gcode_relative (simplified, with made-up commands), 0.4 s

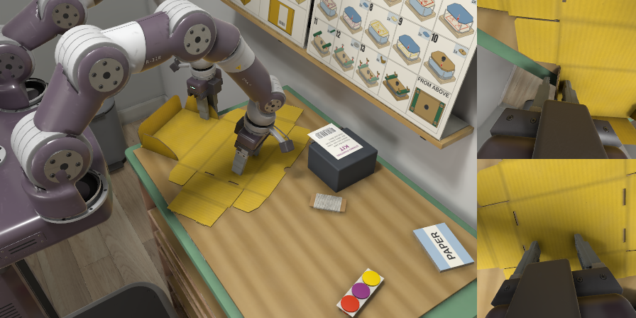R 475 -98 31, -14 26 -96, 89 46 0, 71. L 499 142 25, 0 0 -100, -93 -37 0, 28. Base. Camera 43 -857 814, 35 66 -67, 85 -52 -6

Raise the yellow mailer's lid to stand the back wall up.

T1 G91 G1 X-0.1 Y0.6 Z-9.6
T2 G91 G1 X-0.4 Y0.3 Z0.5
